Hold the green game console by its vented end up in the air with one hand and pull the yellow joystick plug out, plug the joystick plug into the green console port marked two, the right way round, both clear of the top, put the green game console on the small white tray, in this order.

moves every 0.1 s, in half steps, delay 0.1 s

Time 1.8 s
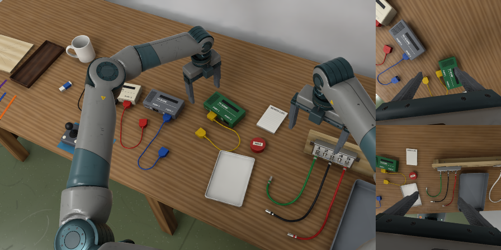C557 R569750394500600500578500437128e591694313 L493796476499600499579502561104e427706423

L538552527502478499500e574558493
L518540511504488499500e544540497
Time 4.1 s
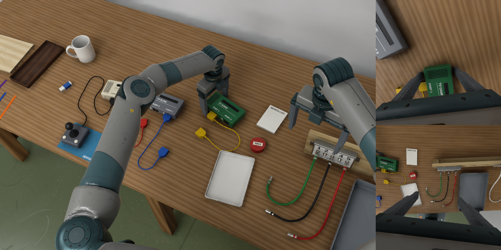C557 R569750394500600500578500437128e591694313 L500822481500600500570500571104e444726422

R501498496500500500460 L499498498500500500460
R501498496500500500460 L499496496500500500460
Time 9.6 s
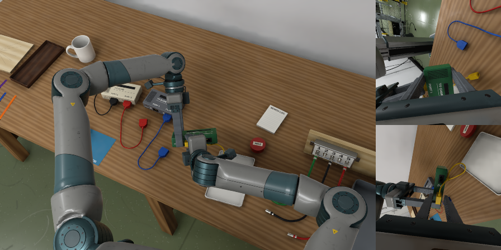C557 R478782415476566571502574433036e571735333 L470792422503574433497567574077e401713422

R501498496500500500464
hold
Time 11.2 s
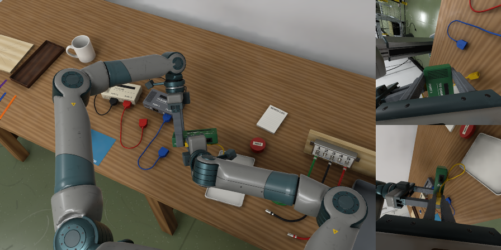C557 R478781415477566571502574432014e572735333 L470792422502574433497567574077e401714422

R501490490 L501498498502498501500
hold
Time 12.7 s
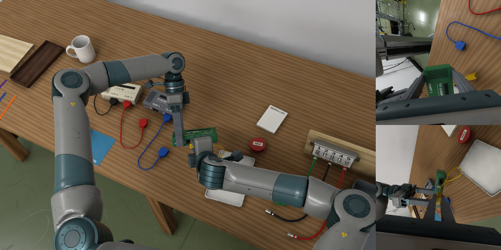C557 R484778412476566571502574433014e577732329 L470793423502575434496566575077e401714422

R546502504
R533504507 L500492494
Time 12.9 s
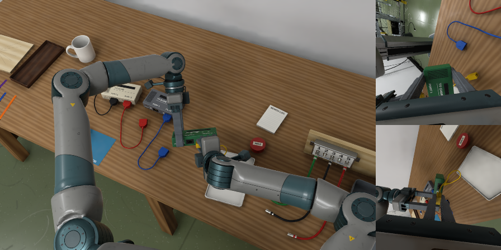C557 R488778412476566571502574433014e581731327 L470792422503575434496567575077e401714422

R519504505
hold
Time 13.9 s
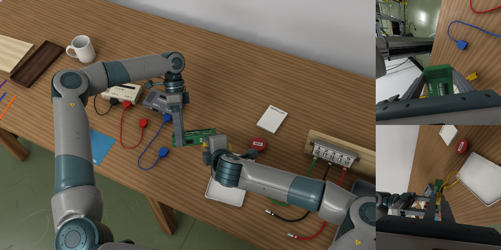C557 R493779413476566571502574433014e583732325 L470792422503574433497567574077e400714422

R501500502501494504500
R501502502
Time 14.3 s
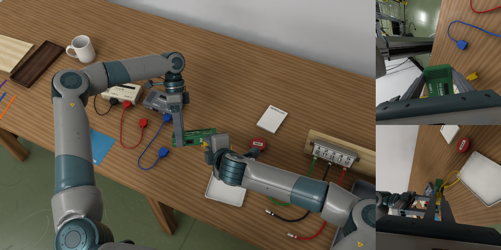C557 R493780414473565571503574433014e585732324 L470792422503574433497567574077e400714422

R498506508 L501496496499502498500
R500508508 L502494494499504496500
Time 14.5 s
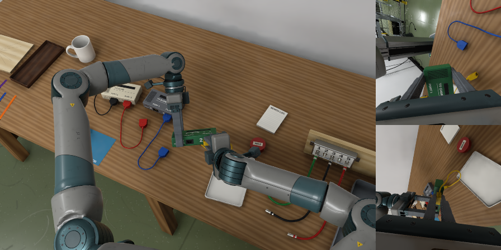C557 R493780415473565571503574433014e584733324 L470792422503574433496567574077e400714422

R500508508 L501492490497506495500
R499510510 L501490488498508493500
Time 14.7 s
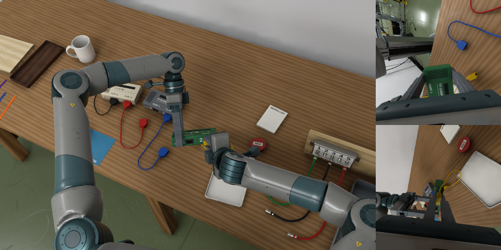C557 R493781415473565571503574433014e584733324 L470792422503574433497567574077e400714422

R499512512 L502488486
R500514515 L502486486496512491500
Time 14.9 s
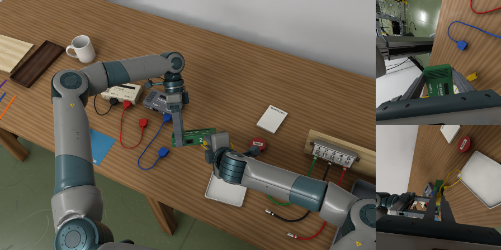C557 R493781416472565571503574433014e584734324 L469792422503574433496567574077e400714422

hold
hold
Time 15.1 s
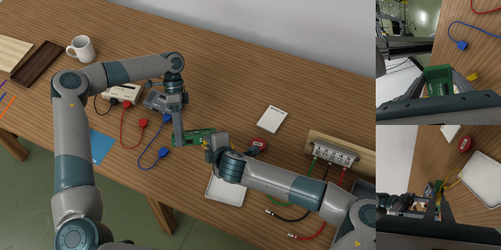C557 R493782417472565571503574433014e584734324 L469792422503574433496567574078e400714422

R501506502 L503490488498510491500
R501502498 L505494491500506494500
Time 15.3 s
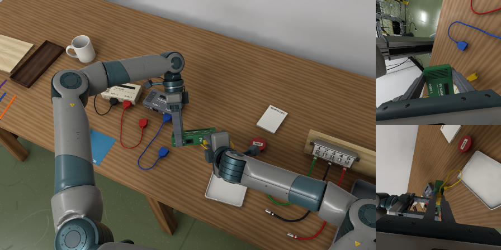C557 R493782417472565571503574433014e584734324 L469792422503574433496567574078e400714422

R501498496 L503496495501504498500e515498504
R500496494 L504500499502500501500e514494502
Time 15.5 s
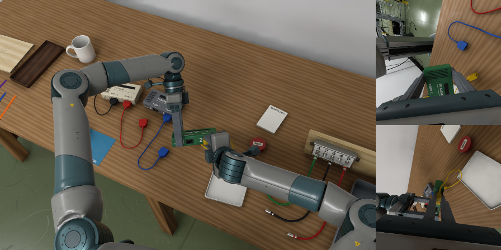C557 R493782416473565571503574433014e584734324 L469792422503574433496567574077e400714422

R500494494 Le512494501
hold
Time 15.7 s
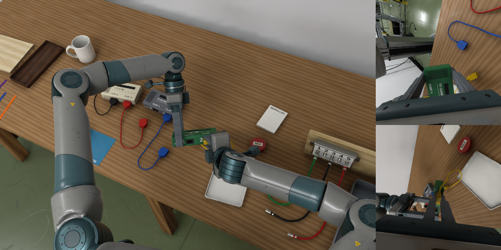C557 R493782416473565571503574433014e584734324 L470792422503574433497567574077e401713422

hold
L500498500
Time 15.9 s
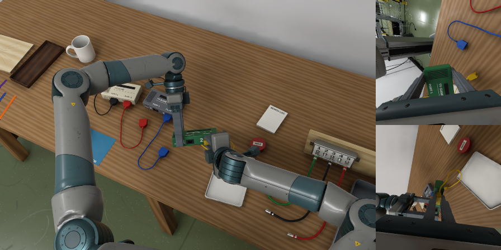C557 R493782416474565571503574433014e584734324 L470792422503574433497567574077e401713422

hold
hold
R501498496500500500500
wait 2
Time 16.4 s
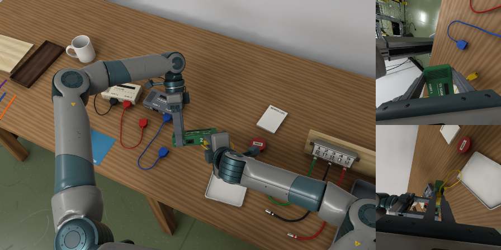C557 R493782416474565571503574433014e584734324 L470792422502574433497567574077e401713422

hold
hold
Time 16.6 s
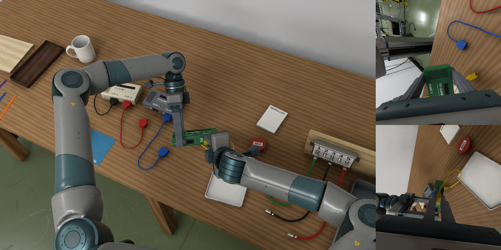C557 R493782416474566571503574433014e583734324 L470792422502574433497567574077e401713422

R501498496
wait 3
R499496496500500500530
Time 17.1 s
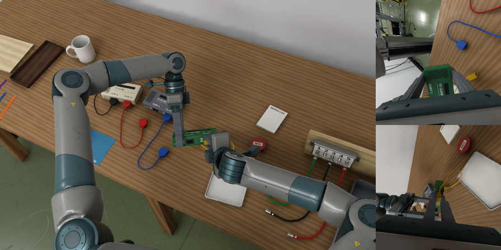C557 R493782417474565571503574433014e584734324 L470792422502574433496567574077e401713422

hold
hold
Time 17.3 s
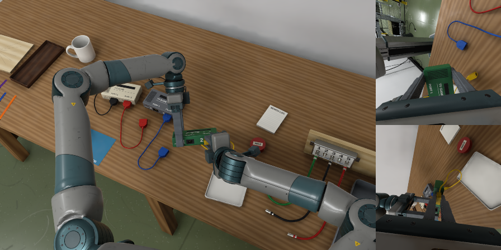C557 R493782417474565571503574433020e584734324 L470792422502574433496567574077e401713422

hold
hold
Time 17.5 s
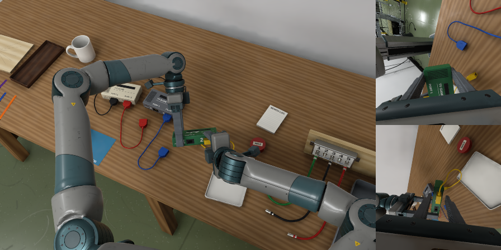C557 R493782416473565571503574433044e584734324 L470792422502575433496567574077e401713422

R500494494
R500490492
R503482482501498502500
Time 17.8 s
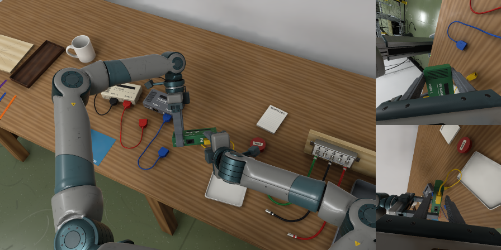C557 R493782416474566571503574433044e584734324 L470792422502574433496567574077e401713422

R507474473
R518464457
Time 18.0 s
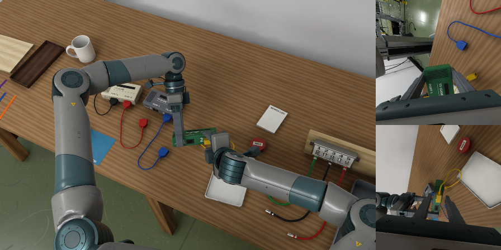C557 R493781415473565571503574433044e584734324 L470792422502574433496567574077e401713422

R529454446500500500500
R552450437 L505498495503508497500
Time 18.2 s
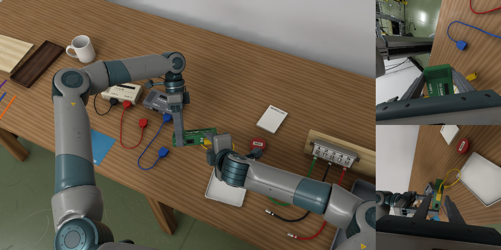C557 R495778412472565571502574433044e586733322 L470792422502574433496567574077e401713422

R574450433e565458435 L510500494504516493500
R601458432e585460407 L519502491508530488500
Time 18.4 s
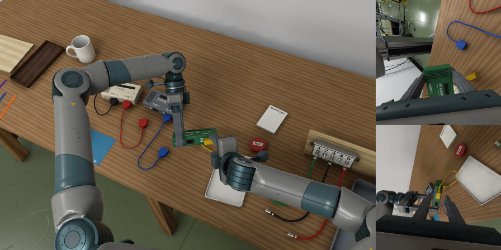C557 R499774407473565571502574433044e590730319 L470792422502575434498566575077e401713422

R624464432e590462390 L528504489511542482500
R640470434e591470371 L535504487514554479500
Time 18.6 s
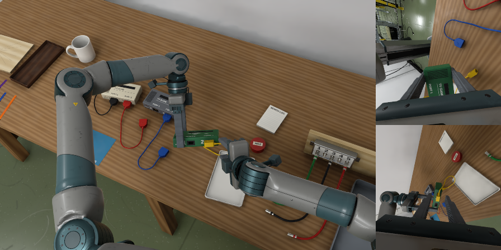C557 R510770400473565571502574433044e601725307 L472793421497577436510564576077e405713422

R646472434e585470361 L539508488516562477500
R646472434e576466355 L540508488517564476500
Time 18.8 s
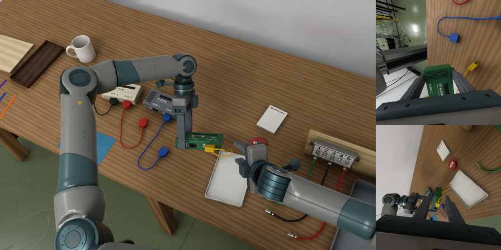C557 R519768396473565571502574433044e605724302 L474794421493579439522561576077e407712423

R646472436 L542508489517564474500
R646472436 L542508489517564474500
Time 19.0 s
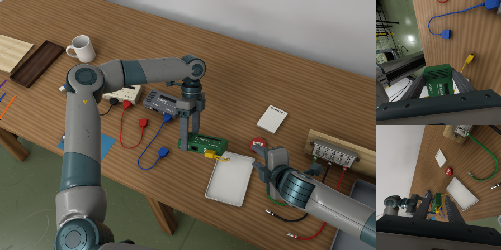C557 R532766391473565571502574433044e612721290 L478794420488583445541555573077e411712423

R643472437 L542508489517564474500
R632474440e533478370 L544508489517566474500e543492501
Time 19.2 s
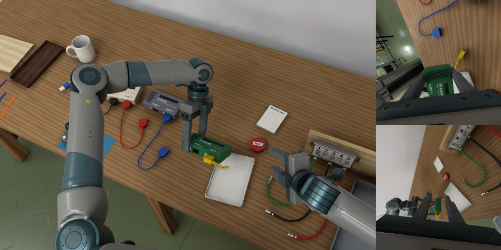C557 R544764386473565571503574433044e617719277 L481795419484586452557547567077e414712423

R615478448e521482390 L546508490517566476500e543490501
R585482463 L548508490517566476500e539492500
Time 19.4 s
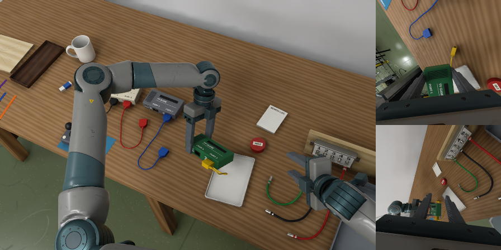C557 R555762381472565571502574433044e620717265 L485797419482590460572539556077e417711423

R554490475 L548508492517564474500e537492500
R526494486 L546508492517564474500e529496500
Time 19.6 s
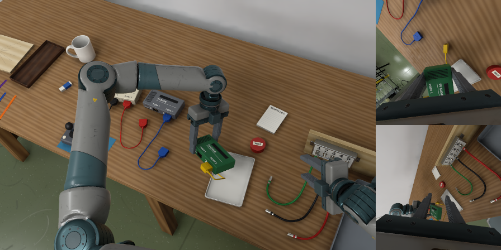C557 R562760378472565571502574433044e622715257 L489797418482593468584532543077e421710424

L546508492516564473500
L546506490515566475500
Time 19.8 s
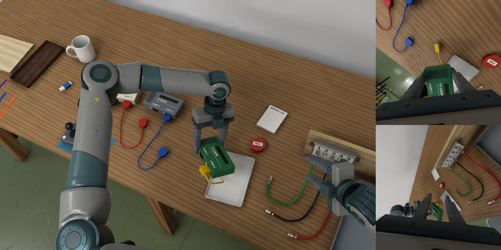C557 R564760377472565571502574433044e622715254 L493798417483596476593523528077e423709423

L549506488515566475500
L551506489517564476500
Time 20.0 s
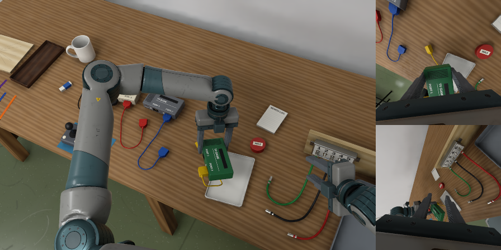C557 R565760377472565571502574433044e622715254 L497799417486598484598515510077e424709423

L551508489517562476500
L549516486514554477500e521506499
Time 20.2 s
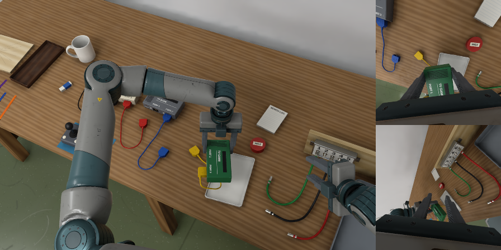C557 R565760377472565571502574433044e622715254 L501800416491599491599508492077e425709423

L547526486511546482500
L543540485508532488500
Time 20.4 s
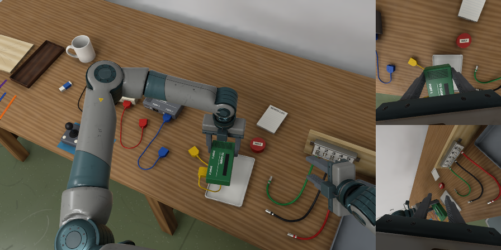C557 R565760377472565571502574433044e622715254 L506802415496600496597503477077e426710423

L541550486504520493500
L537556487
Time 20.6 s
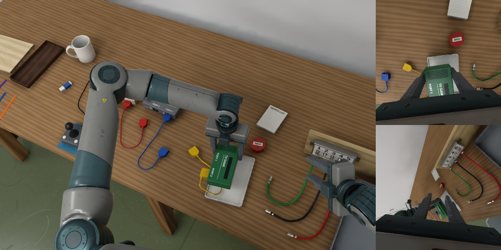C557 R565760377473565571502574433044e622715254 L509805414499600499595500468077e428711423

L530554487
R499498498 L523542490501500498500
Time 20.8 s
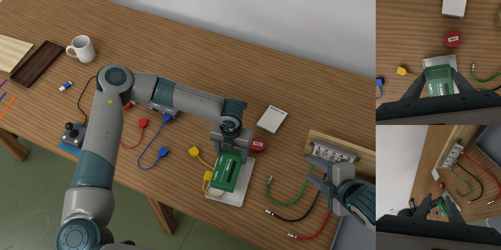C557 R565760377473565571502574433044e622715254 L513810413500600499594500466077e432714424

L515530492
L508514494
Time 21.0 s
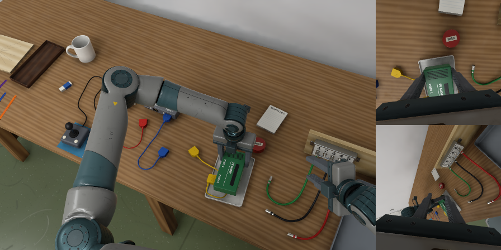C557 R565760377472565571502574433044e622715254 L515814412500600499594499466077e435716423

hold
hold
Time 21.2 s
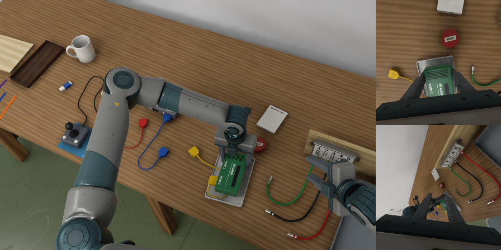C557 R565760377472565571502574433044e622715254 L516816412501600500594499466077e436718423

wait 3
L498498499
R496500501 L498498501
L496498501499500502500
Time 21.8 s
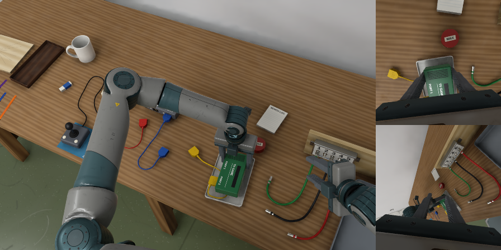C557 R565760377472565571502574433044e622715254 L516816412501600500594499466077e436718423

hold
hold
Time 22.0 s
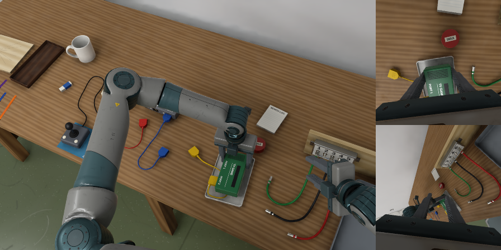C557 R564760377472565571502574433044e622715254 L515816412500600500594499466077e436718423

hold
hold
L496484499
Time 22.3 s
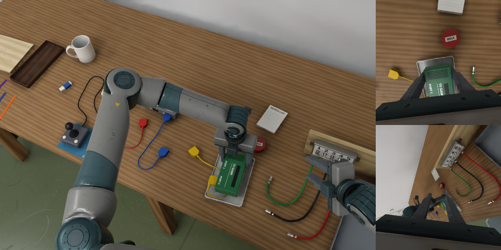C557 R564760377472565571502574433044e622715254 L515816412500600500594500466077e436718423

L490470499
L481444501e479470501
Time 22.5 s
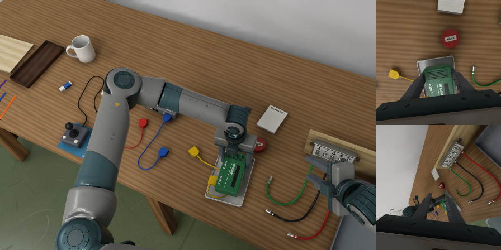C557 R564760377472565571502574433044e622715254 L515815412500600500594500466077e436718423

L471422500e467454499
L465398501e455442498
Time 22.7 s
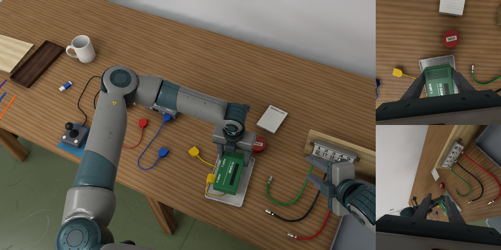C557 R564760377472565571502574433044e622715254 L514811413500600500594500466077e434716423

L454384502e445440496
L443380503e438442494
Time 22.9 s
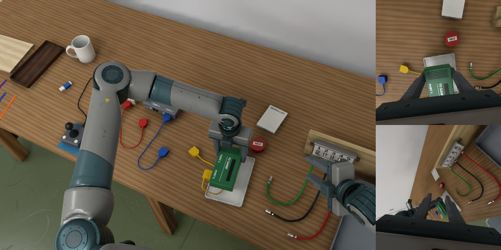C557 R564760377472565571502574433044e622715254 L511802413500600500594500466077e431711423

L432384505e428444491
L422396506
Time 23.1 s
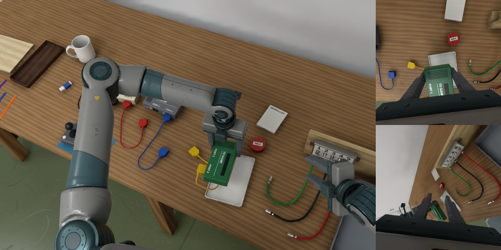C557 R564760377472565571502574433044e622715254 L505790413501600500594499466077e422703422

L414406506
L414420506
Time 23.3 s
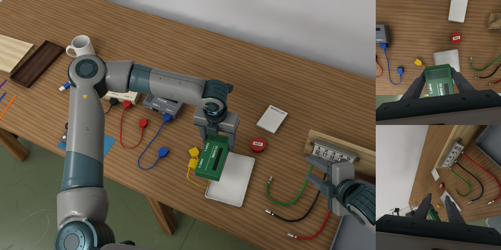C557 R564760377472565571502574433044e622715254 L500784414501600500594499466077e418701422

L420430505
L437448504
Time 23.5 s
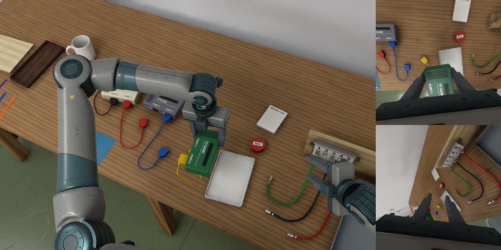C557 R564760377472565571502574433044e622715254 L493778415501600500594499466077e410699421

L456462503
hold
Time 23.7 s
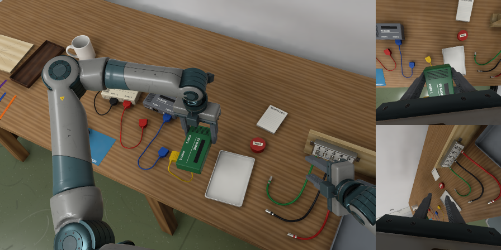C557 R564760377472565571502574433044e622715254 L487773415501600500594499466077e403698419

L490488499
hold
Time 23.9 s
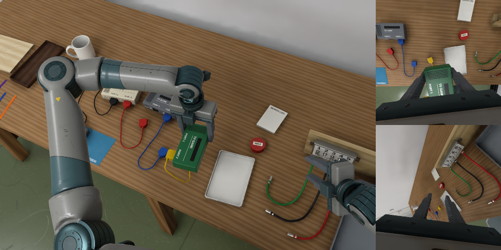C557 R564760377473565571502574433044e622715254 L486772415500600500594499466077e401697419

hold
hold
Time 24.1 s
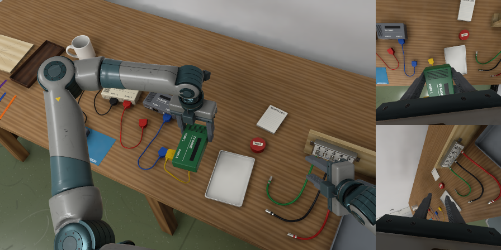C557 R564760378472565571502574433044e622715254 L485772415500600500594500466077e400697419

hold
hold
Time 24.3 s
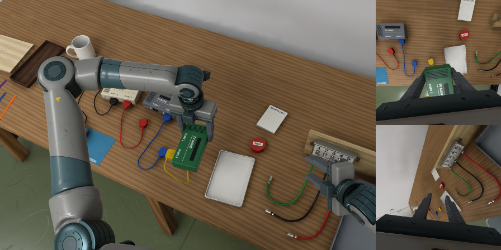C557 R564760377472565571503574433044e622715254 L485772415500600500594500466077e400697419

hold
hold
